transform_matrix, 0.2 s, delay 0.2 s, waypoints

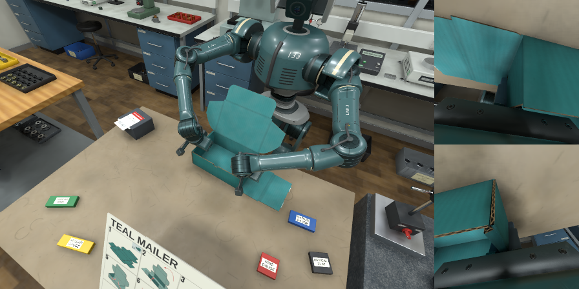R 441 -81 30, -44 -8 -90, 18 -98 0, 9. L 398 145 28, -56 -10 -83, 18 -98 0, 3. Base. Camera 857 372 719, -50 -46 -74, -70 72 3
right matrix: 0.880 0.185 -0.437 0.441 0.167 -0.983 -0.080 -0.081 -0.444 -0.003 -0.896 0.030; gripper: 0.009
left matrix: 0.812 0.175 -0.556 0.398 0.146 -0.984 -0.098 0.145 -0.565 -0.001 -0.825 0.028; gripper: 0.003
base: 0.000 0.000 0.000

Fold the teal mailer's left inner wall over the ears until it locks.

right matrix: 0.882 0.185 -0.433 0.441 0.168 -0.983 -0.079 -0.081 -0.440 -0.003 -0.898 0.010; gripper: 0.004
left matrix: 0.814 0.178 -0.553 0.398 0.148 -0.984 -0.100 0.146 -0.562 0.000 -0.827 0.027; gripper: 0.000
